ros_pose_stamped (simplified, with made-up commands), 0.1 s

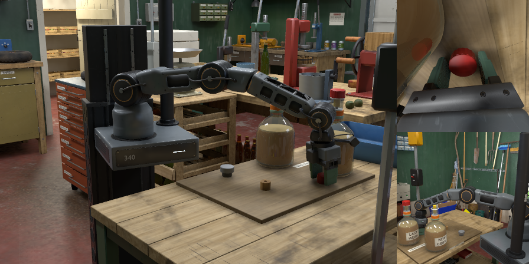R 528 449 30, -1 12 -99, 100 0 -1, 54. Camera 1564 -403 497, -89 38 -25, 40 92 0
pose: {position: {x: 0.5278, y: 0.4490, z: 0.0301}, orientation: {x: -0.707, y: -0.705, z: -0.039, w: 0.045}}
gripper: {position: 0.0542}

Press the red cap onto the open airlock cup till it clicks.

pose: {position: {x: 0.5278, y: 0.4490, z: 0.0299}, orientation: {x: -0.707, y: -0.705, z: -0.039, w: 0.045}}
gripper: {position: 0.0142}
